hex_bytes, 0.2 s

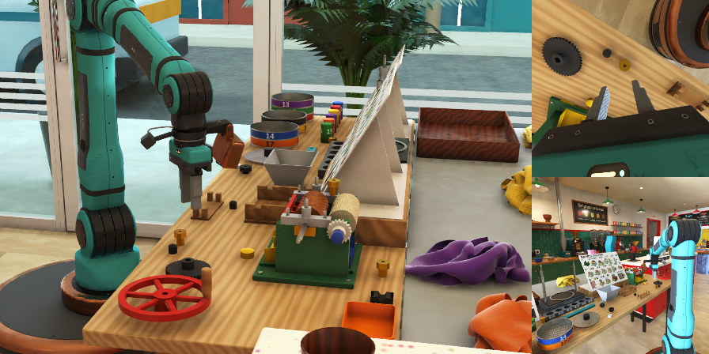R -152 533 1554, 0 100 0, -49 1 87, 40. Base. Camera 1414, 0 30 96, 100 -1 0

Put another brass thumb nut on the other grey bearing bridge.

8858648B6802807704A1C800800800
